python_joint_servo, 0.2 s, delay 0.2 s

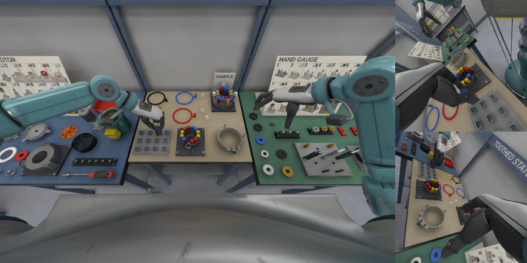R joints 21 45 -1 130 68 -94 -5, 388 -254 252, 0 0 -100, 71 71 0, 96, tips 15 -12 123, 21 106 124, 4 106 125. L joints 69 55 -81 108 96 -55 -41, 403 164 155, 0 2 -100, -7 100 2, 2, tips 15 -34 125, 16 -58 126, 7 -44 64. Torso joints 392. Base. Camera 109 0 612, 51 0 -86, 0 -100 0
right.servo_j([0.370, 0.788, -0.025, 2.270, 1.188, -1.633, -0.093])
right.gripper.move(0.096)
right.move_thumb(0.015, -0.012, 0.123)
right.move_index(0.021, 0.106, 0.124)
right.move_middle(0.004, 0.106, 0.125)
left.servo_j([1.204, 0.953, -1.417, 1.889, 1.671, -0.952, -0.721])
left.gripper.move(0.002)
left.move_thumb(0.015, -0.034, 0.125)
left.move_index(0.016, -0.058, 0.126)
left.move_middle(0.007, -0.044, 0.064)
torso.move(0.392)
base.move(0.000, 0.000, 0.000)

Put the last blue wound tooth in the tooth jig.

right.servo_j([0.372, 0.789, -0.024, 2.270, 1.190, -1.635, -0.092])
left.servo_j([0.999, 0.872, -1.304, 2.226, 0.859, -1.029, 0.430])
left.gripper.move(0.000)
left.move_thumb(0.016, -0.047, 0.120)
left.move_index(0.018, -0.045, 0.122)
left.move_middle(0.007, -0.044, 0.063)
torso.move(0.391)
